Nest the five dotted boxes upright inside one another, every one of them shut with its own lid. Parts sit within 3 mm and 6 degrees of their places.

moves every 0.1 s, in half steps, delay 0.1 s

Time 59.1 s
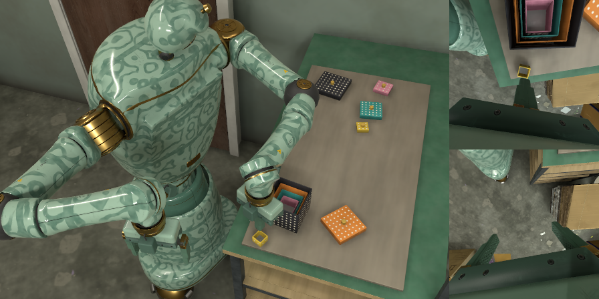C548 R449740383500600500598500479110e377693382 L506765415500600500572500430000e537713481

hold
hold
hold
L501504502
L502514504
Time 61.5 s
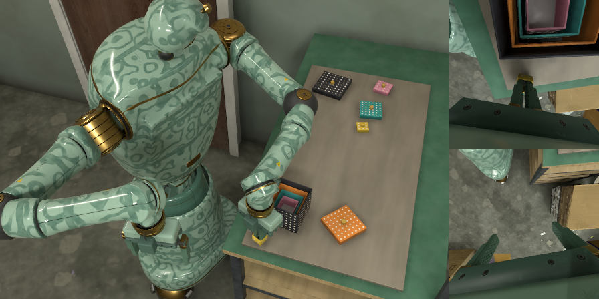C548 R449740382501600500598500479110e377694382 L506775416500600500571500430006e537718482

L506406508500498500500
L516406519500496500500
L538426542501486502500
L560452564503476501500
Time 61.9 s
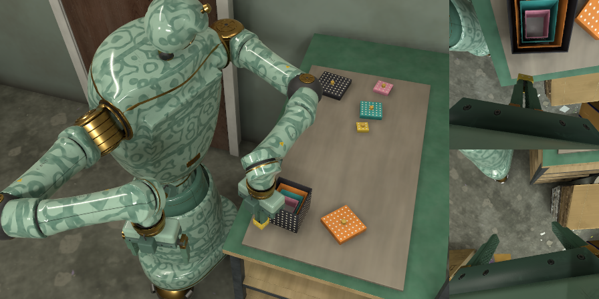C548 R448740382501600500598499479110e377693382 L509756419500600499573499432006e543705486

L568468572502472499500e561476571
L564478569500474500500
L549498556500480500500
L536516538502486499500
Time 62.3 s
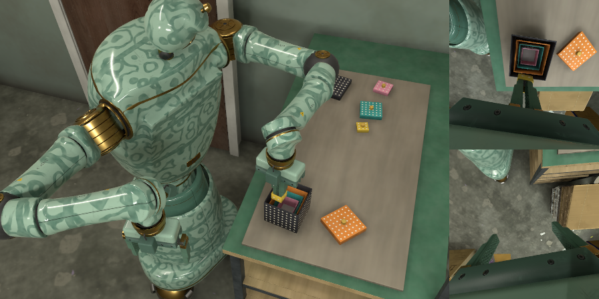C548 R449740383501600500598499479110e377693382 L523749433500600499585499447006e554701500

L520524519503492501500
L506520508
L500510504
hold
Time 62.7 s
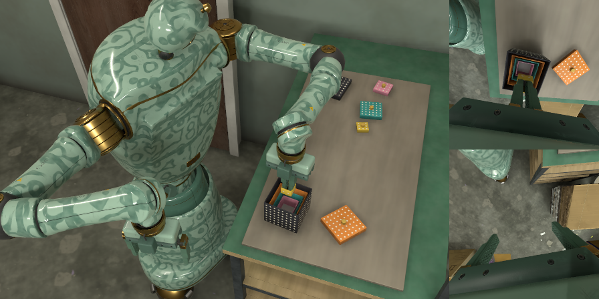C548 R449740382501600500598500479110e377693382 L526754437500600500587500451006e556704503

hold
L500500500
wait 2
L500506500
L500518500
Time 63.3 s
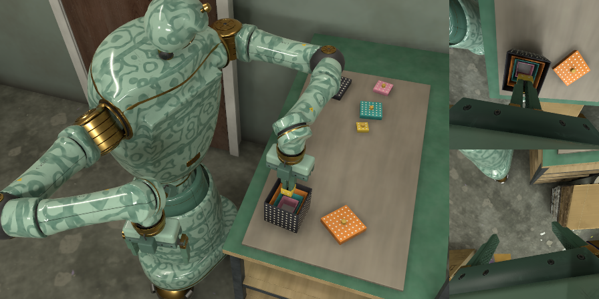C548 R449740383501600500598500479110e377693382 L526754437500600500587500451006e556704503

L500534500
L501546502
L501554502
L500556500
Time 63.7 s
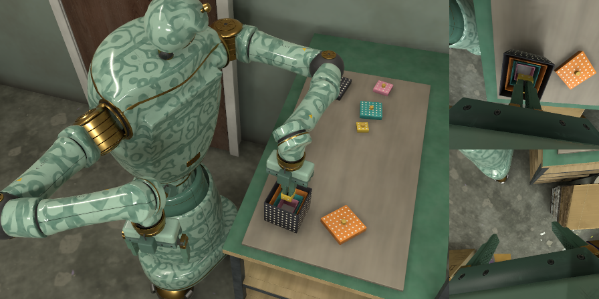C548 R449740383501600500598500479110e377693382 L526763437500600500587500451006e556711503

L500554500500498500500
L500548500
L498538501
L498528501
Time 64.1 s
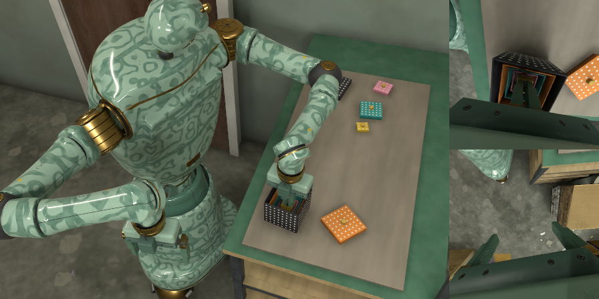C548 R449740383501600500598500479110e377693382 L527773437500600500588501452006e556716503

L500518500
L500512500
hold
L499502503
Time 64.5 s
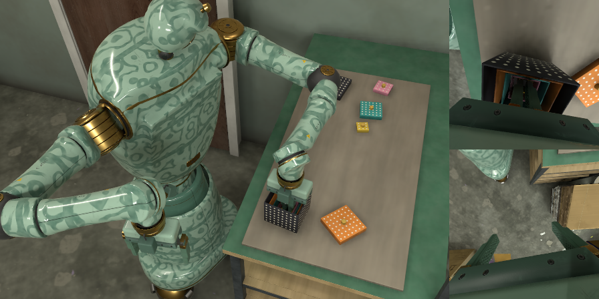C548 R449740383501600500598499479110e377693382 L526778437500600500588500452006e555720503

hold
hold
L499502503500500500500
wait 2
L498502501500500500495
hold
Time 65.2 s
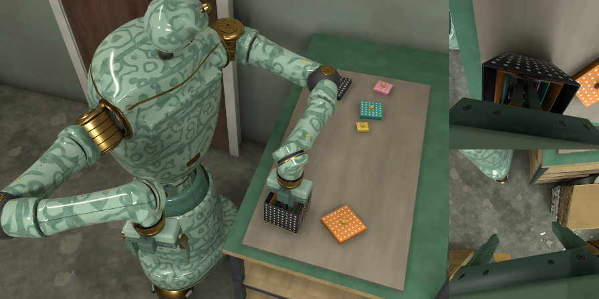C548 R449740383501600500598500479110e377693382 L526778437500600500588500452005e555720503

hold
hold
L501490502
L501478502
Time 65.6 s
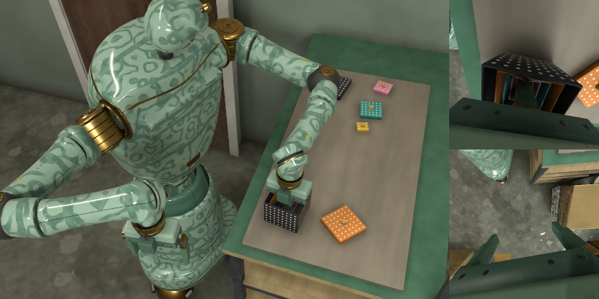C548 R449740383501600500598500479110e377693382 L526778437500600500588500452000e555720503

L500456500
L498430501
L503412507e508446503
L512406516
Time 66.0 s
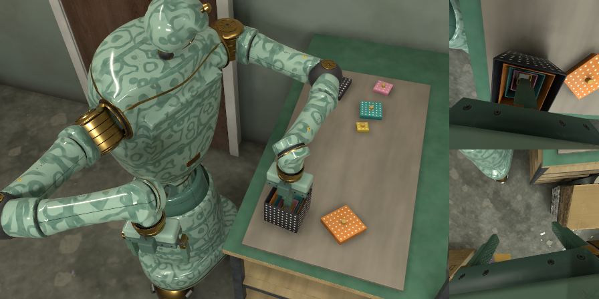C548 R449740382501600500598500479110e377693382 L526766437500600500588500452000e557710504

L529426537500496500509
L553464563500490500500
L568496581503486501514
L571508583503486501500
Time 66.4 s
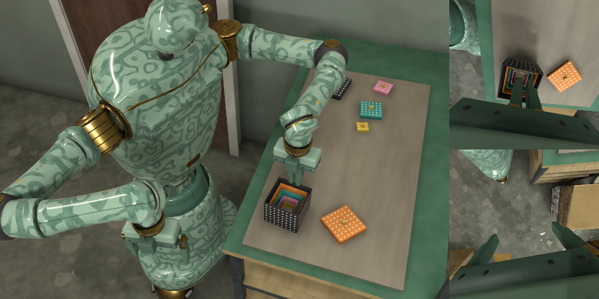C548 R448740383501600500598499479110e377694382 L535754447500600499590500457014e563704517

L571512583502486499506
L572512585502486499500
L573510587500486500506
L570510586500488500500
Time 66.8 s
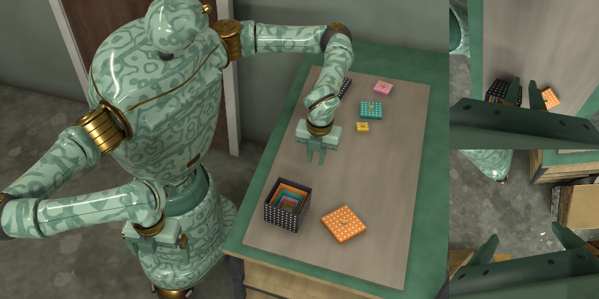C548 R449740383501600500598499479110e377694382 L550756465500600500594500466026e567706539

L570510586502488499500
L572510585502486499500
L571510583502486499500
L571510583502486499500
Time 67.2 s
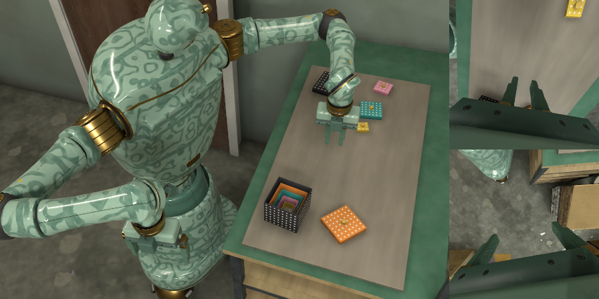C548 R449740383501600500598499479110e377694382 L566758484499600499597500476026e565708559

L569508584502486499500
L568508582502488499500
L568510581502488499500
L565508580501488497500
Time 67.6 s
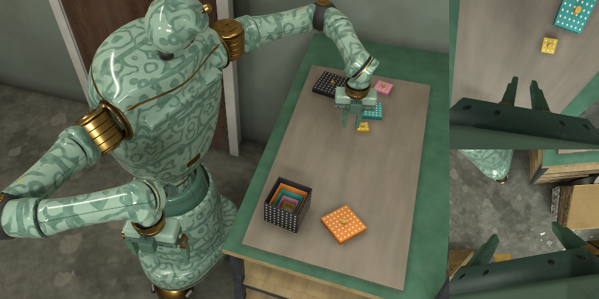C548 R449740383501600500598499479110e377694382 L581761502499600500599501486026e561709573

L554514567499490498500
L539524548500492500500
L525528528502494499500
L511522513
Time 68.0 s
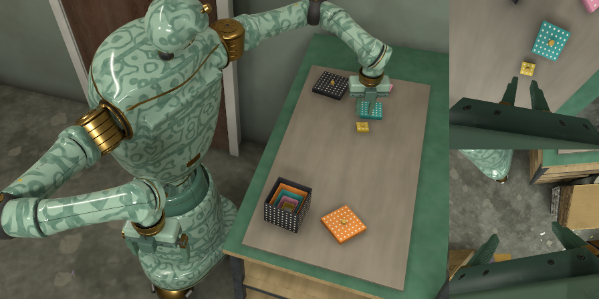C548 R449740383501600500598499479110e377694382 L592765515500600500600500493026e558710579

L502514504
L500506500
hold
hold
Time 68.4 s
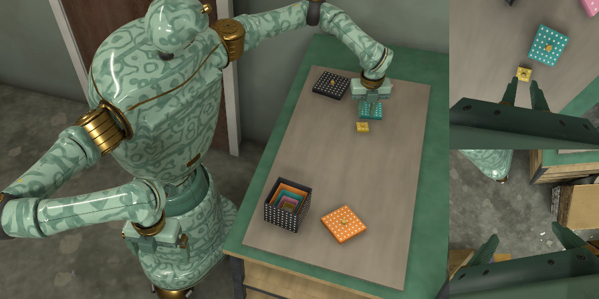C548 R449740383501600500598500479110e377694382 L593768516500600500600500493026e558711579

L498498501
hold
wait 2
L497508499500502500497
L497516499
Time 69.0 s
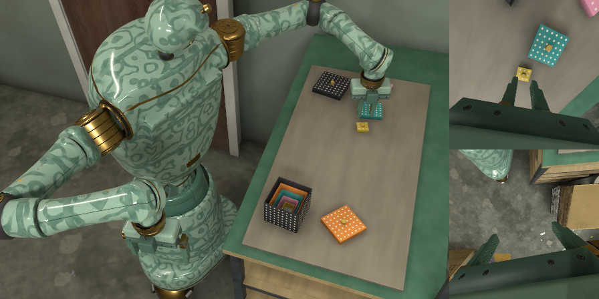C548 R449740383501600500598500479110e377694382 L593768516500600500600500493025e558711579

L497528499500502500497
L499536498
L499534498
L498524501
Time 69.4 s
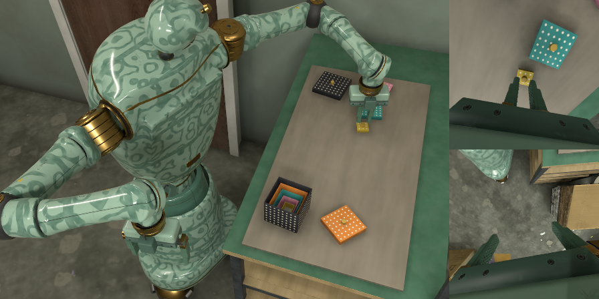C548 R449740383500600500598500479110e377694382 L592775516500600500600500492020e558713579

L498518501
L500512500
hold
L498500501
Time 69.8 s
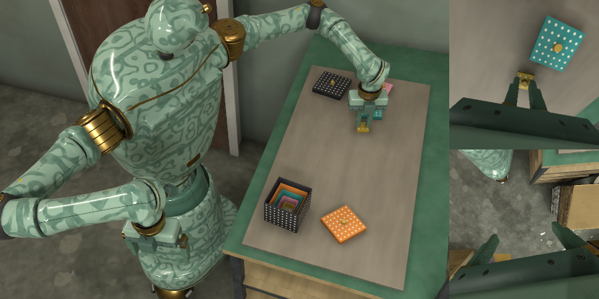C548 R449740383501600500598500479110e377694382 L592778516500600500600500492020e558714578

L498498501500500500497
hold
L500500500500500500497
hold
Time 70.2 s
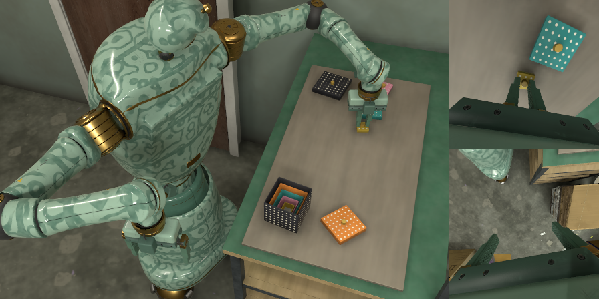C548 R449740383501600500598500479110e377694382 L592778516500600500600500492014e558714579

L498498501500500500497
L498498501
hold
L500500500500500500497
hold
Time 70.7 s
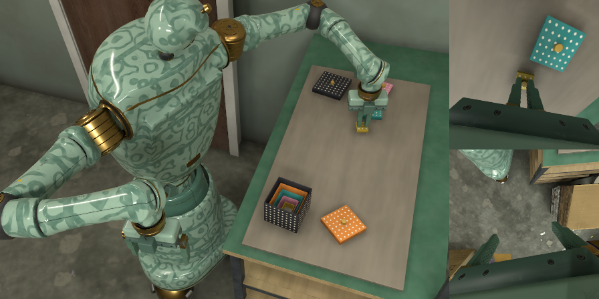C548 R449740383501600500598500479110e377694382 L592778516500600500600500492011e558714578

hold
L498484501
L498468501
L493444495
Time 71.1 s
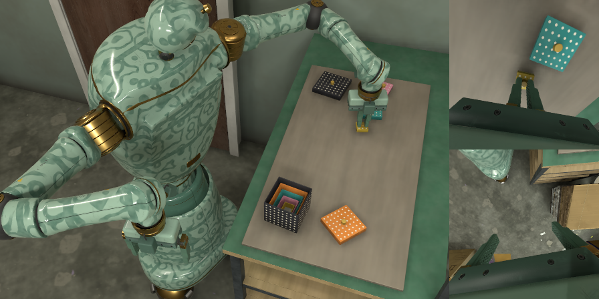C548 R449740383500600500598500479110e377694382 L592776515500600500600500492011e558713579

L485426483500502500500
L463438456500508500500
L442460430500512500500
L431474420500512500500
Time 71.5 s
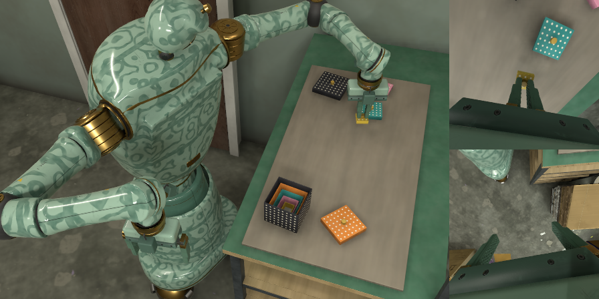C548 R449740383501600500598500479110e377694382 L586763508500600500599500488011e560710574

L430480418498512501500
L429482417499512503500
L429482417501512502500
L426480416500514500500
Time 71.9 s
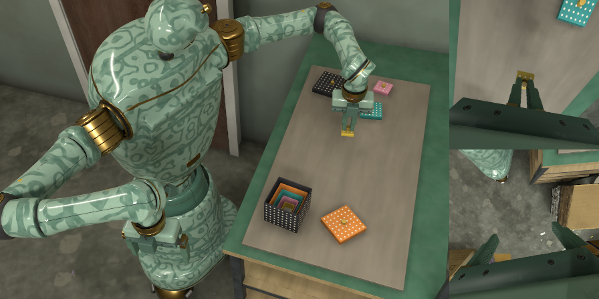C548 R449740383500600500598500479110e377694382 L571759490500600500598500479011e565709560

L427480417498514501500
L427480417498512501500
L429482417498512501500
L428482415498514501500
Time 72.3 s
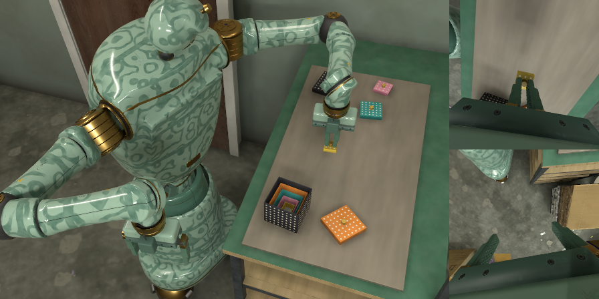C548 R449740383500600500598500479110e377694382 L556755472501600500595500469011e567706540

L429480417499514503500
L427480417499512503500
L428480419498512501500
L431482422500512500500
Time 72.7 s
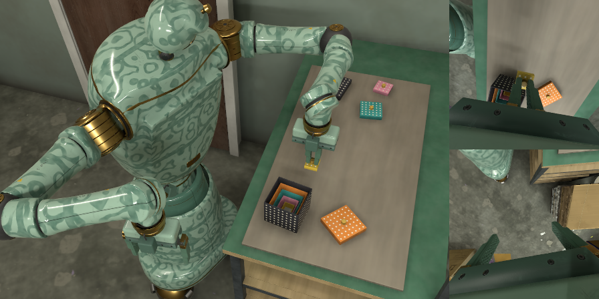C548 R449740383500600500598500479110e377694382 L540751453500600500592501460011e563702519

L439484427500512500500
L450498442498510501500
L462512458498506501500
L483520479
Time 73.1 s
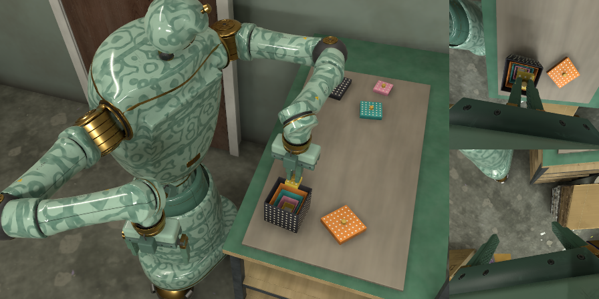C548 R449740382500600500598500479110e377694382 L528749439500600501588501453011e556700503

L495520494
hold
L500502500
hold
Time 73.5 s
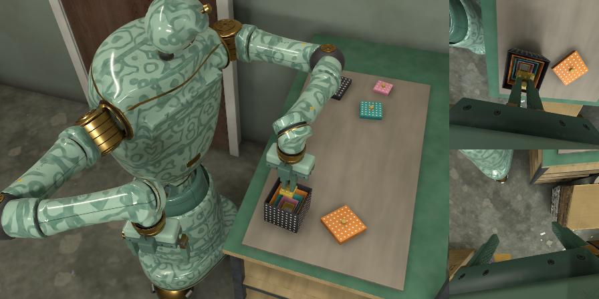C548 R449740383501600500598500479110e377694382 L526752437500600500588500453011e556702502

hold
hold
L501506502
L501518502
L500534500
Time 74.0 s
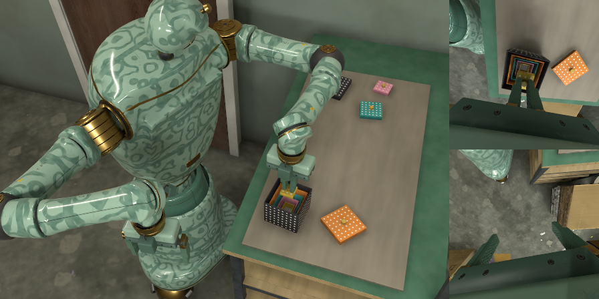C548 R449740383501600500598500479110e377694382 L526755437500600500588500453011e556704502

L500544500
L500550500
L501552502
L498544501e499540503
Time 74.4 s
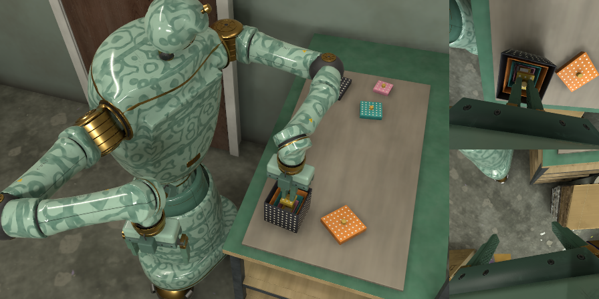C548 R449740383501600500598500479110e377694382 L527765437500600501588501453011e556711502

L498534501
L500524500
L500518500
L500514500
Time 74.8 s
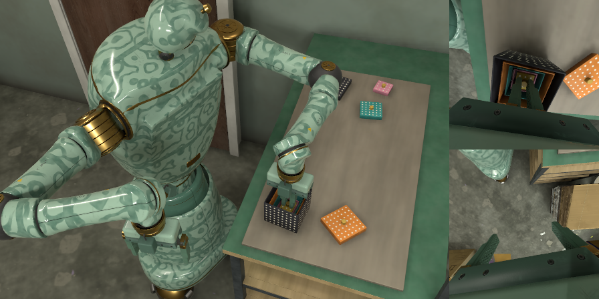C548 R449740383501600500598500479110e377694382 L527772436500600501588500452011e556716503

L499512503
hold
hold
L500500500
hold
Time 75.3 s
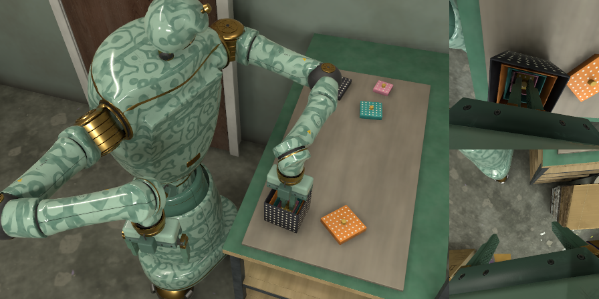C548 R449740383501600500598500479110e377694382 L527773437500600500588500452011e556717503

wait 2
L498498501499500498505
hold
L500498500
hold
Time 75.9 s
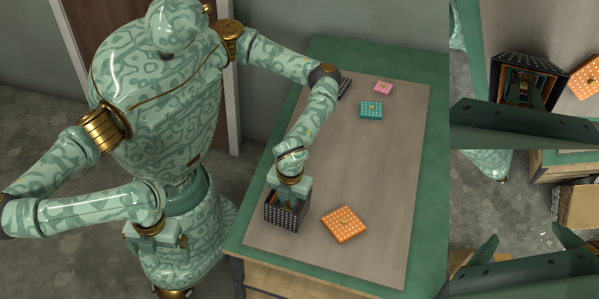C548 R449740383501600500598500479110e377694382 L527773437501600500588500452016e556717503

L500496500
L498486501
L498472501
L499446503
L503422505500502500500
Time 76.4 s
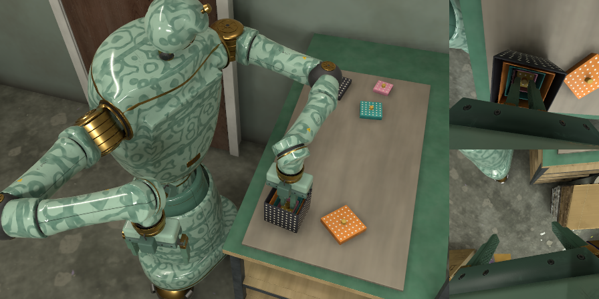C548 R449740383501600500598500479110e377694382 L526769437501600500588500453016e556713503

L518422524
L537436549500500500503
L553466572
L560494584500502500500
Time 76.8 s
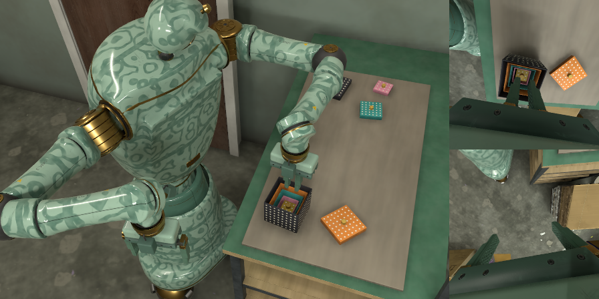C548 R449740382501600500598499479110e377694382 L532754444500600499588499452019e561704513

L567506588
L567508590e523518600
L566508591502502499500
L566508591502502499504
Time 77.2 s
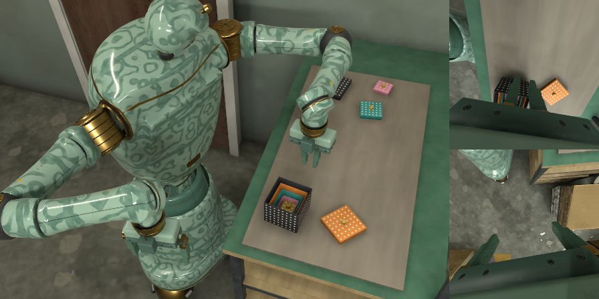C548 R449740383501600500598499479110e377694382 L546754463500600499587500451019e567707535

L567508590
L566508591
L567508592502502499500
L566506591
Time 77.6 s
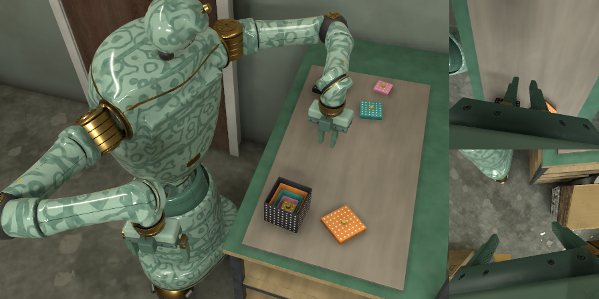C548 R449740383501600500598499479110e377694382 L560756482500600499587500450023e565709557

L565506589502502499500
L565506589502502499503
L565506589
L564506587502500499500
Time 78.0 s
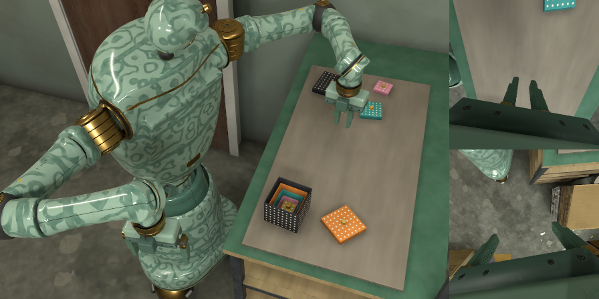C548 R449740383501600500598499479110e377694382 L575758502500600499586500449026e560710575

L564504587
L564504587502502499500
L565506589
L565506589
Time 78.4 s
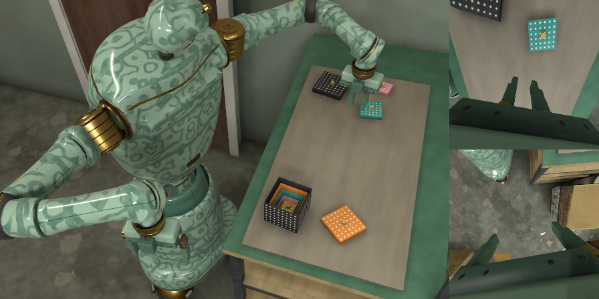C548 R449740383501600500598499479110e377694382 L589759521499600500585500448026e554709586

L565506589
L564504587501502497500
L564506587
L564506587502502499500
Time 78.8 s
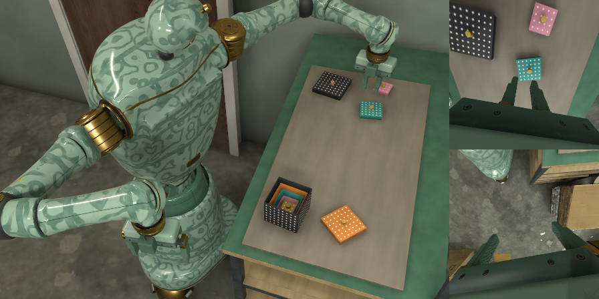C548 R449740383501600500598499479110e377694382 L603760540500600500585500447026e550709591

L561506581
L557506577
L545516561
L529526537
